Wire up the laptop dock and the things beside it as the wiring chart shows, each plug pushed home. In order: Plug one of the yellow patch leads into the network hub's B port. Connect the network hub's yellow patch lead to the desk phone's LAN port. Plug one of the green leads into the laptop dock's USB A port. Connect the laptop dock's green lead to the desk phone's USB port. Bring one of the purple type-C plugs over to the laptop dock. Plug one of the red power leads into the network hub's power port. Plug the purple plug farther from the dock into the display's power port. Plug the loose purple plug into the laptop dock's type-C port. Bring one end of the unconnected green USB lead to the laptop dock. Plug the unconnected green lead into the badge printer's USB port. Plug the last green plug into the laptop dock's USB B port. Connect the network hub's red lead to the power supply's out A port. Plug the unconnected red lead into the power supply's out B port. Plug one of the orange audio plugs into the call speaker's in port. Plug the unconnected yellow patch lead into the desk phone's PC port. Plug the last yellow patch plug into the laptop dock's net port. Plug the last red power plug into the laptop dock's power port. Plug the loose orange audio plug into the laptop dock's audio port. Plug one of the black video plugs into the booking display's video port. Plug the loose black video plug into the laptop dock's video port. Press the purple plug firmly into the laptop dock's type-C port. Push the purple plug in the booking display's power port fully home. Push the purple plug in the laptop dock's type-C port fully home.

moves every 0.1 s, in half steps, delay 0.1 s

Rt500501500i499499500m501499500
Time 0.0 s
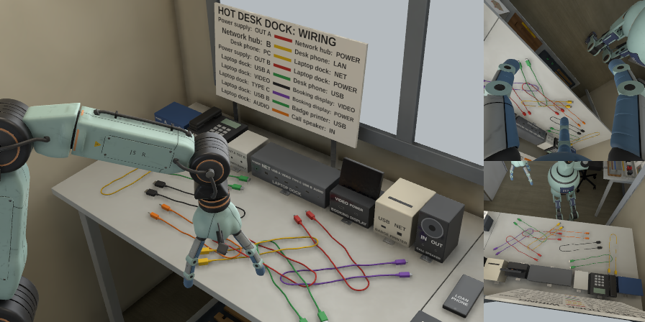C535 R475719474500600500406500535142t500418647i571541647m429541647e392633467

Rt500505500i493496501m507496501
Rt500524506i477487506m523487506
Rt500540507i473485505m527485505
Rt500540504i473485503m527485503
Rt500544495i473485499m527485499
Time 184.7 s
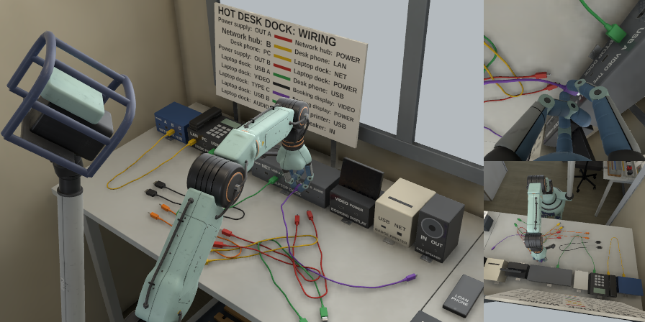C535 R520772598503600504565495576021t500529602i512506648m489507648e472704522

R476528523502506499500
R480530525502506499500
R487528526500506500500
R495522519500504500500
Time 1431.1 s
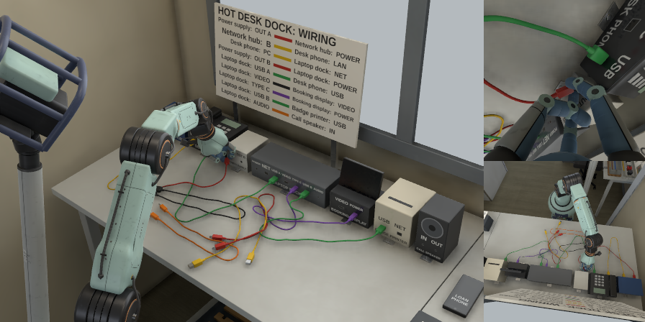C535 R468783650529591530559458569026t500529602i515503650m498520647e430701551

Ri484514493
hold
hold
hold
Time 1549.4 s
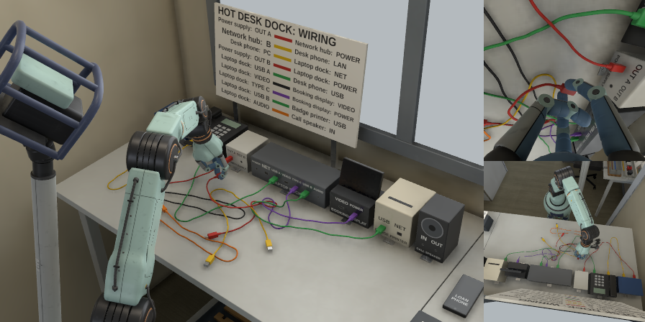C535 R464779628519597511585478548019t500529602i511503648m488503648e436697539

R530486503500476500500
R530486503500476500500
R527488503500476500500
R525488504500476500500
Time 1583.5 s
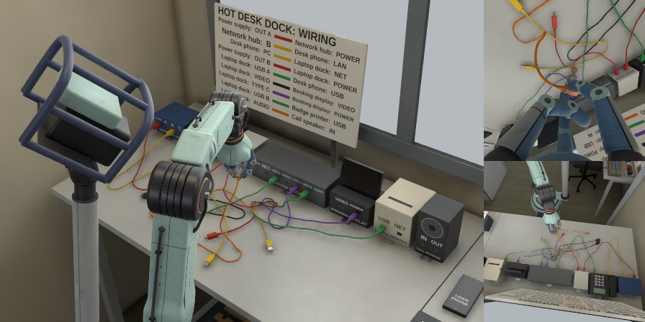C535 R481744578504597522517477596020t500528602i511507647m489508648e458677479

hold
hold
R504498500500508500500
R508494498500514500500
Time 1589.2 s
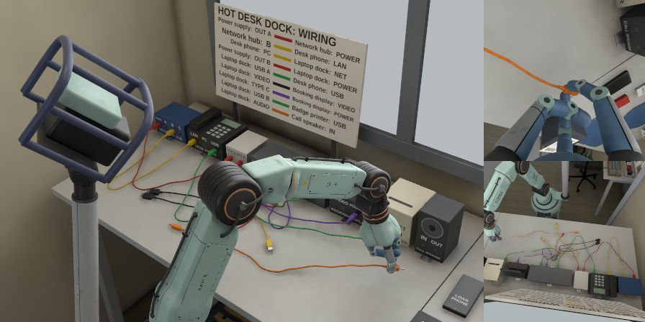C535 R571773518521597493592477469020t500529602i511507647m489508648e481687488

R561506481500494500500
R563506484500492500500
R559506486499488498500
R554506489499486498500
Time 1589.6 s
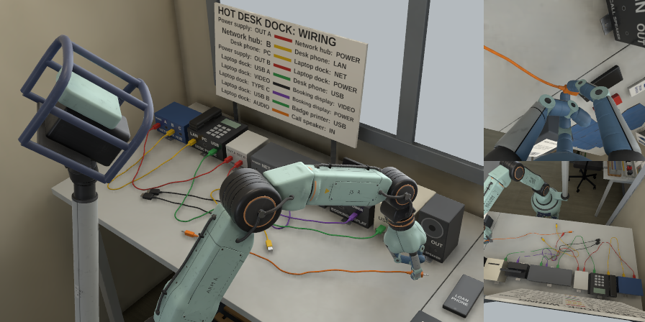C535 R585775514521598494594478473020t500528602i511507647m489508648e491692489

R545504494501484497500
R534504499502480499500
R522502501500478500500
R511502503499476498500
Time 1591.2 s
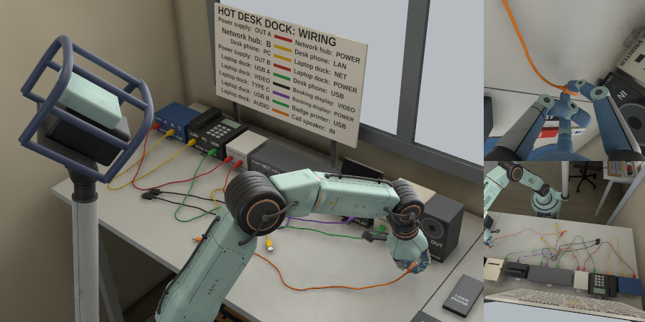C535 R583779521516597516570477568020t500529602i511507647m489508648e493693487

R491506512500460500500
R494504513500464500500
R498502513500472500500
R503500510500480500500
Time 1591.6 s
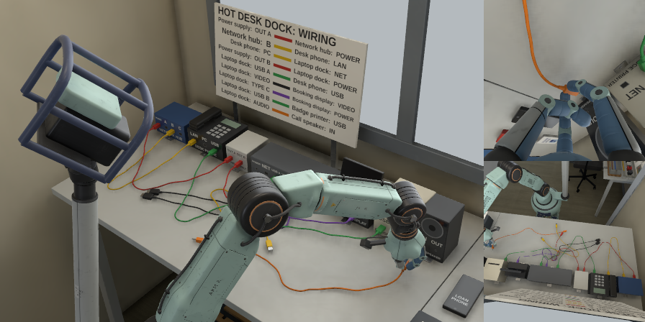C535 R581780524511597520547477585020t500528602i511507647m489508648e495694487

R507498508500486500500
R511496507
R516490507500504500500
R519488505500512500500
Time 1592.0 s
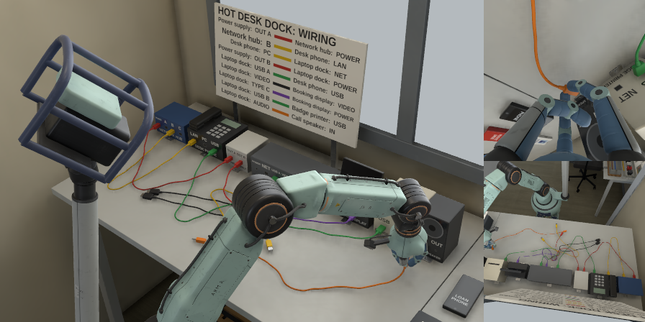C535 R583779526509597521540477589020t500529602i511507647m489508648e497696488

R521488504500518500500
R523486503502520499500
R524486502502522499500
R524486502500522500500
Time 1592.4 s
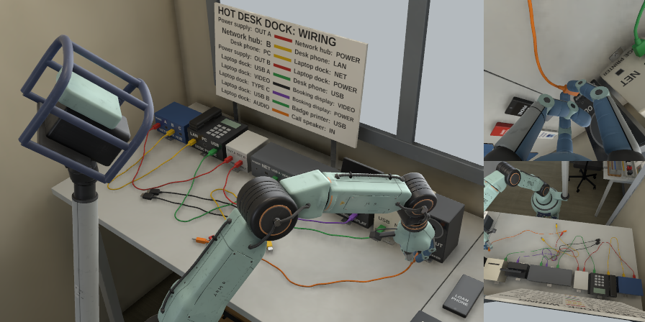C535 R588776527512597520552477582020t500528602i511507647m489508648e499698489

R524486502500520500500
R523486503500518500500
R513492502
R503498501499504498500
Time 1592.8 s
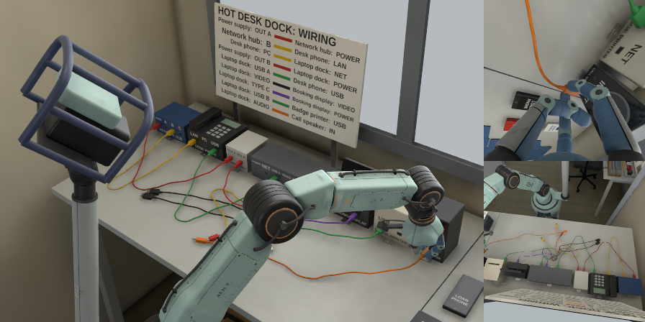C535 R593774527514597518563477574020t500529602i511507647m489508648e502701489

hold
hold
hold
hold
hold
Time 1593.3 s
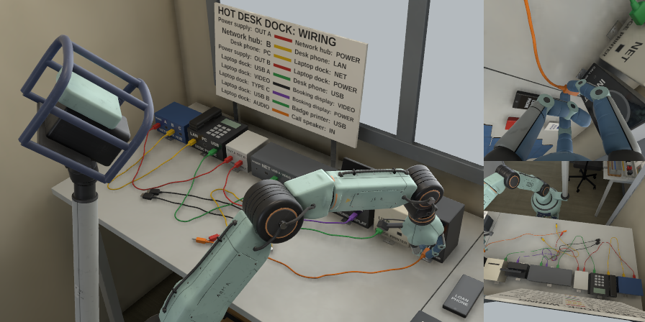C535 R593773527515597517564477574020t500529602i511507647m489508648e502701489

hold
hold
R496506505498502501500
R492512509498504501500
R490516515496506500500
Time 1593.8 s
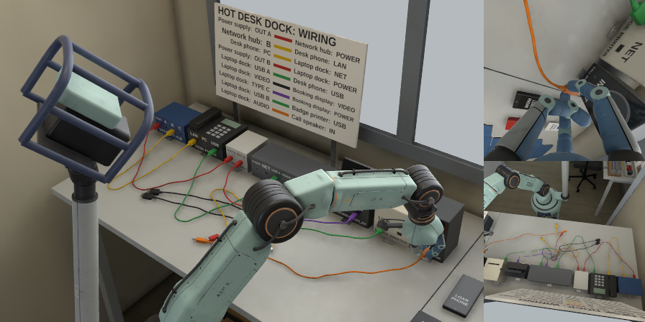C535 R593774527515597517564478573020t500529602i511507647m489508648e502701490

R488516516495508499500
R490518519496510500500
R492518518496508500500
R496518521496504500500
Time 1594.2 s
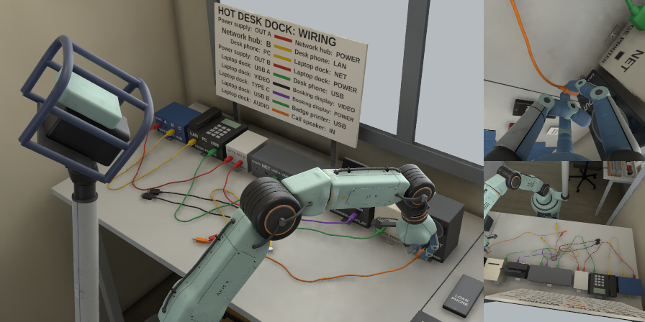C535 R590778531516598513568480570020t500529602i511507647m489508648e501701492

R498516520497502499500
R501514518500502500500
R502512515
hold
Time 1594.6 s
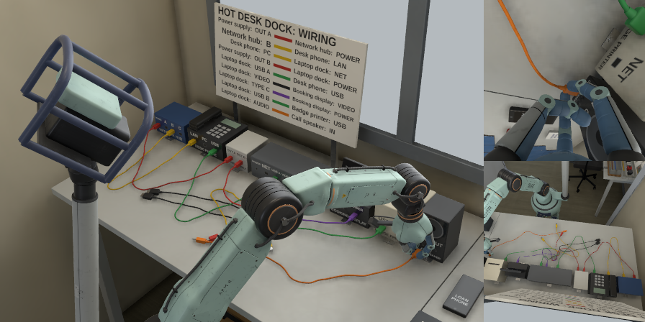C535 R590781535516598510570481569020t500528602i511507647m489508648e502703495

hold
hold
hold
hold
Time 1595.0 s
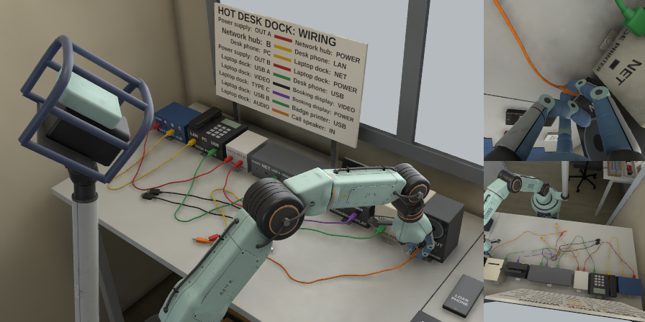C535 R590782536516598510570481569020t500529602i511507647m489508648e502704495

R500500500502498499500
R500498500503498498500
R500498500503498498500
R500498500503498498500
R500498500503498498500
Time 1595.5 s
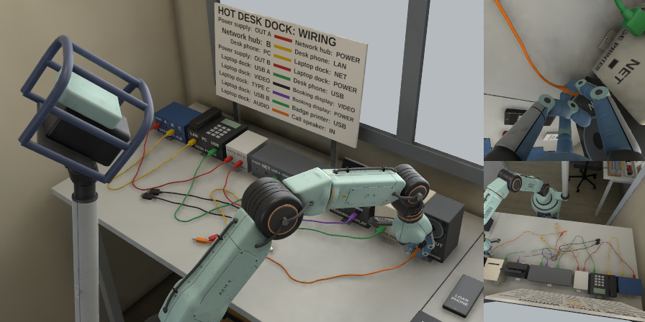C535 R590782536517598512569479569020t500528602i511507647m489508648e502703494

R500498500503498498500
hold
hold
hold
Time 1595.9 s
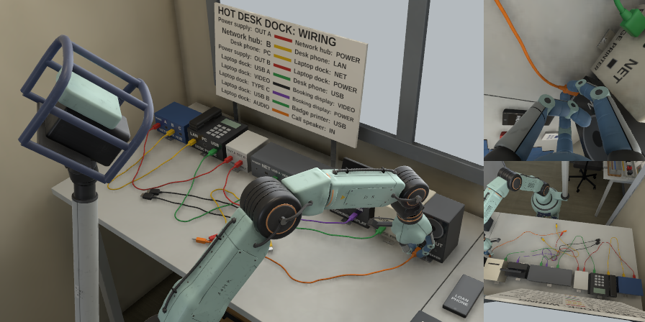C535 R590781536518597515568477569020t500529602i511507647m489508648e501702494

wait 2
R499498503
R500496504
R500498504
hold
R501500502
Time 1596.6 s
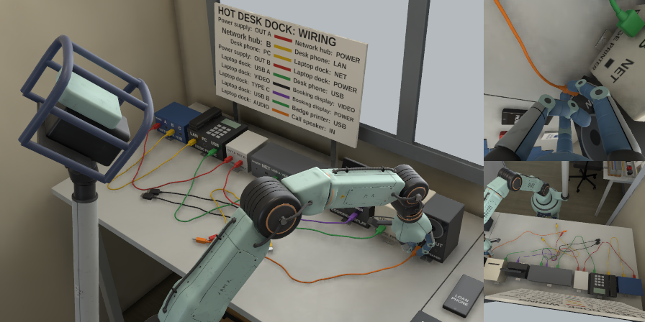C535 R590781537518597515568477569020t500528602i511507647m489508648e501702494

hold
R502500503
hold
R503500501
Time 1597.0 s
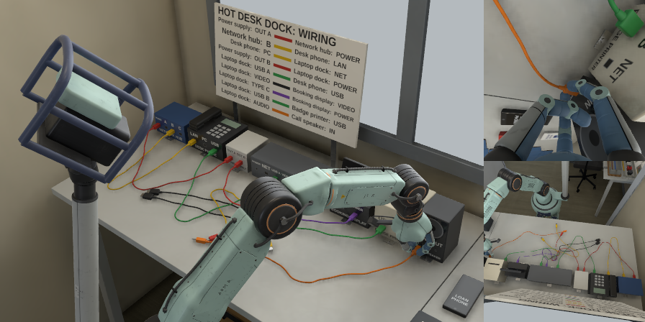C535 R591781537518597515568477569020t500529602i511507647m489508648e501703494

R503500501
hold
hold
hold
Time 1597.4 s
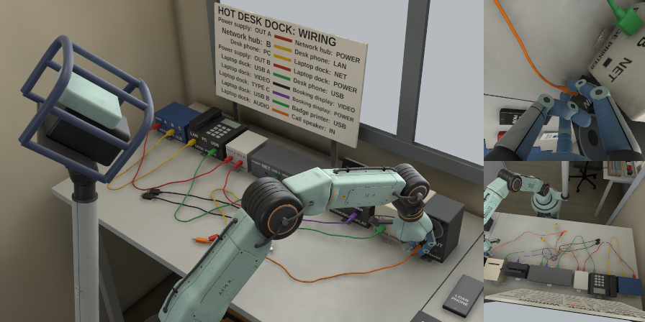C535 R591781538518597515568477569020t500529602i511507647m489508648e502703494

hold
hold
R501500502
R502500503
R502500503
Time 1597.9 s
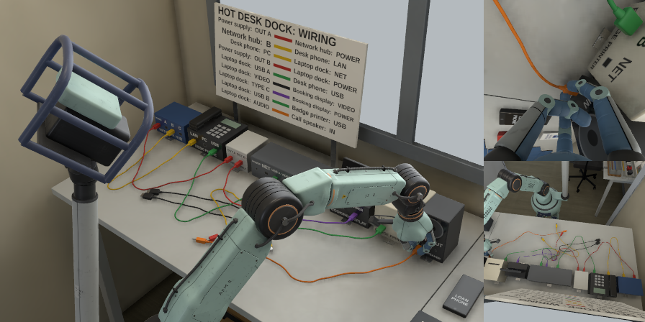C535 R591781538518597515568477569020t500529602i511507647m489508648e502703494

R502500503
R502500503502500499500
hold
hold
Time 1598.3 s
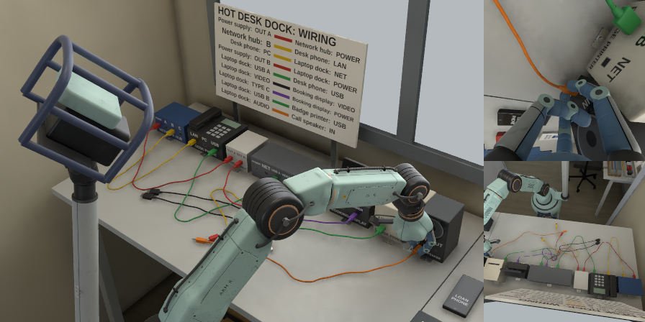C535 R591781538518597515568476569020t500529602i511507647m489507647e502704495

hold
hold
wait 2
R503500501506500506500
R504500500512500512500
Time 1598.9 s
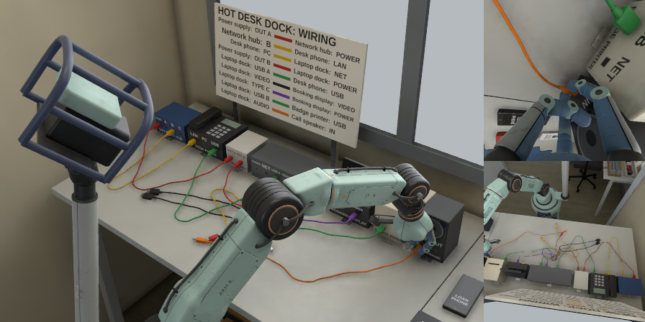C535 R591781538518597516568476569020t500529602i511507647m489507647e502703495

R506500499513500514500
R504500500511500510500
R501500502502500499500
R498500504493498488500
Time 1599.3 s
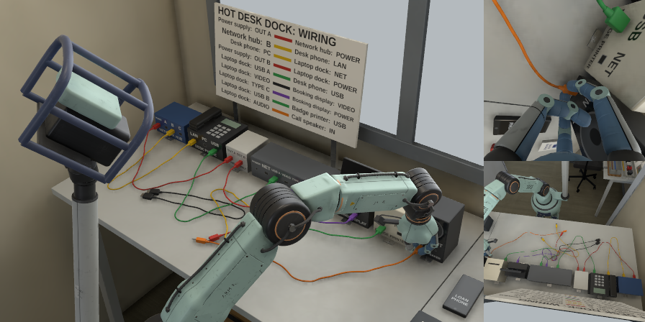C535 R592781538510597523570477567020t500529602i511507647m489507647e506706493

R497500506487498482500
R499500505486500480500
R499500505485502479500
R499502505487500482500
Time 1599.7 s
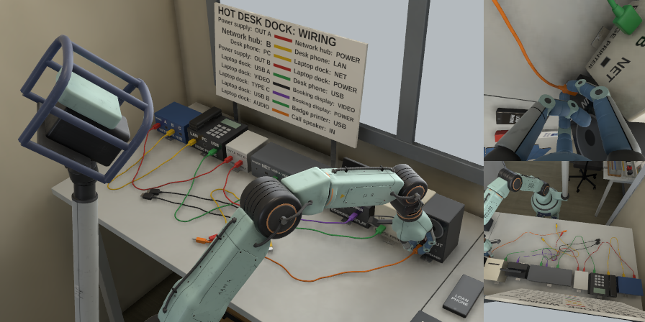C535 R592781539523596514567474570020t500529602i511507647m489507647e501703495

R500500504499500494500
R504500500509500508500
R506498499516500516500
R506500499517500518500
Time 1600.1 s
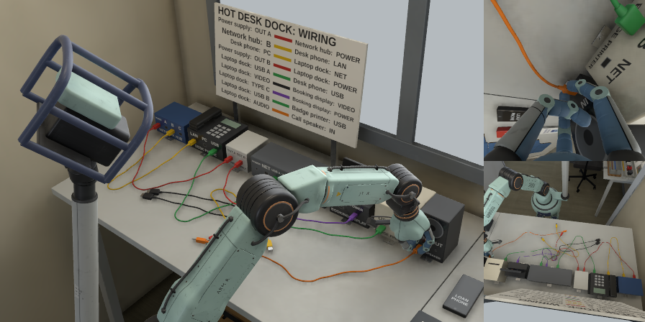C535 R592781539523596515567473569020t500529602i511506647m489506647e499701495

R506500499517500518500
R504500500516500516500
R503500501505500501500
R500500504493498488500
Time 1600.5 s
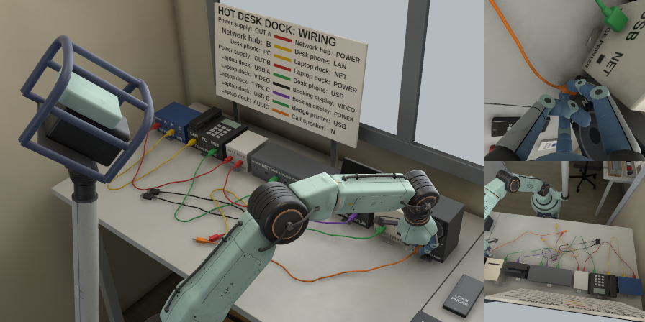C535 R592781539513596526570473566020t500528602i511506647m489506647e504705493

R497500506487500482500
R499500505484500481500
R499500505483500480500
R499500505484500481500
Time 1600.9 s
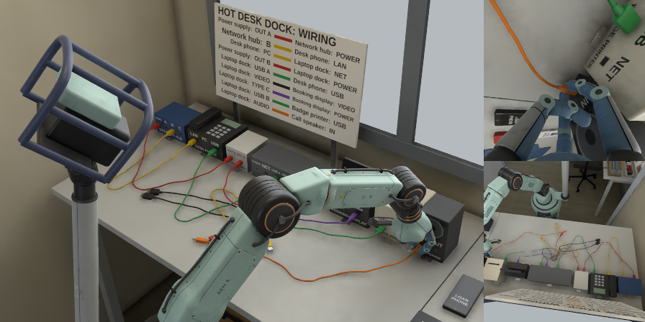C535 R592781539525596516566471569019t500529602i511506647m489506647e500702494

R500500504497500495500
R503500501508500509500
R506500499513500514500
R504500500511500510500
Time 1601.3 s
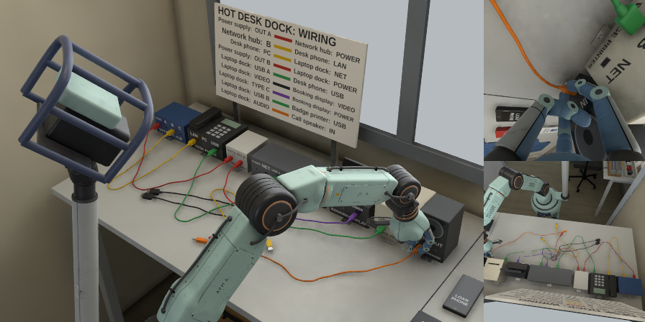C535 R592781539525596515566471569020t500529602i511506647m489506647e499701495

R503500501506500506500
hold
hold
hold
hold
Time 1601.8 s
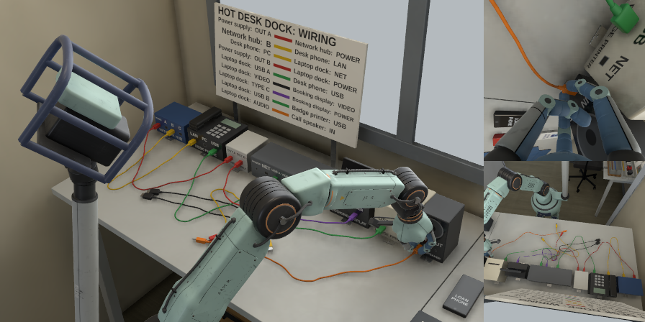C535 R592781539521596519567472568019t500529602i511506647m489506647e501702494

R503500501506500506500
R504500500512500512500
R504500500513500514500
R504500500512500512500
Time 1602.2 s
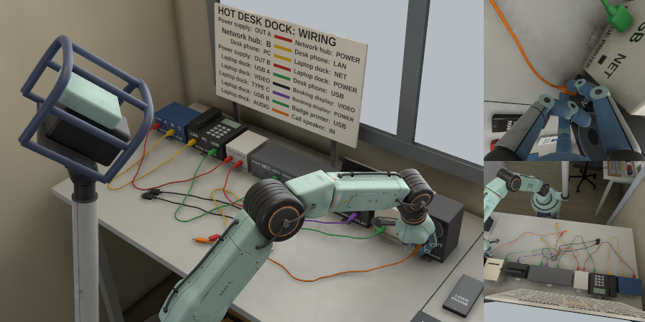C535 R592781539516596524569472567019t500529602i511506647m489506647e503703493

R501500502502500499500
R500500504492500486500
R499498505486500480500
R499500505486500480500
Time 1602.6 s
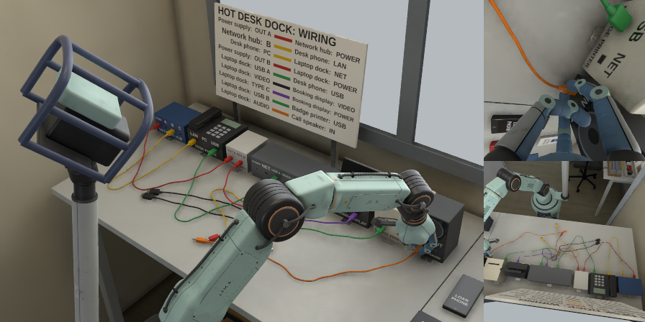C535 R592781539519596523568471567019t500528602i511506647m489506647e503703493

R499500505486500480500
R499500505487500482500
R499500503497500495500
R503500501508500509500
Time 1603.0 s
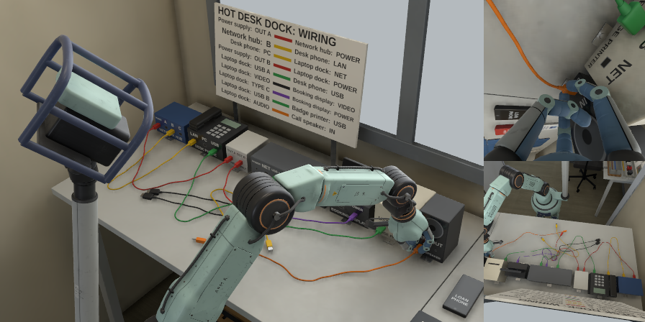C535 R592781539531594514564469570019t500529602i511506647m489506647e498700495

R506500499515500517500
R506498499517500518500
R506498499517500518500
R504500500516500516500
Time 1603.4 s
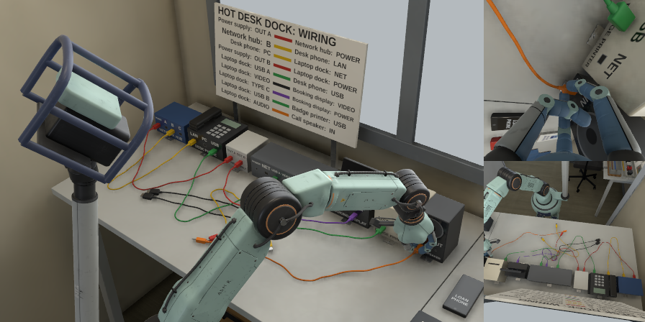C535 R592781539519595524568470567019t500528602i511506647m489506647e501702493

R501500502505500501500
R500498504493500488500
R499498505485500483500
R499500505484500481500
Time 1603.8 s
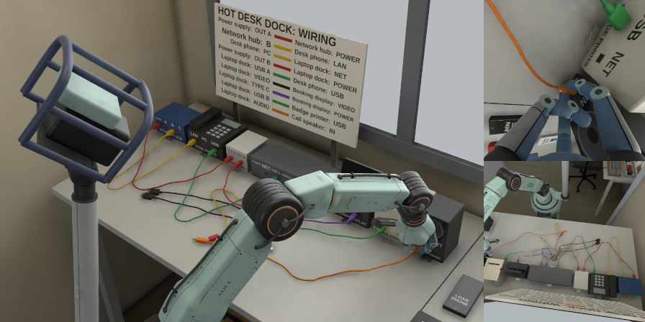C535 R593781539520595524568469567019t500529602i511506647m489506647e502702493

R498500504484500481500
R497500506487500482500
R500500504497500495500
R503498501507500508500
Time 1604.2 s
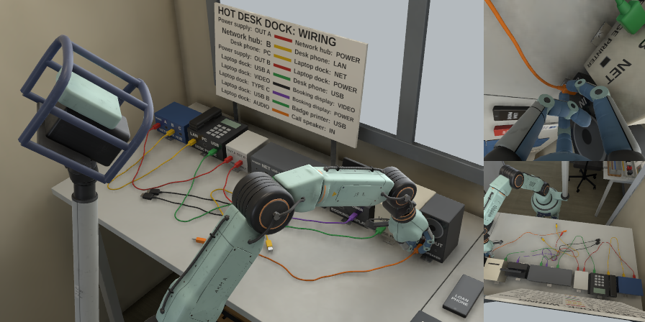C535 R592781540531594515564468570019t500529602i511506647m489506647e497699495

R504498500510500513500
R503498501511500510500
R503500501506500506500
hold
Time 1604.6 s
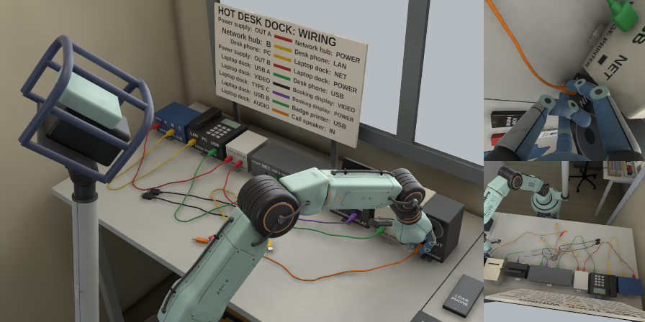C535 R592781539524595521566468568019t500528602i511506647m489506647e500701493

hold
hold
R501500502502500499500
hold
hold
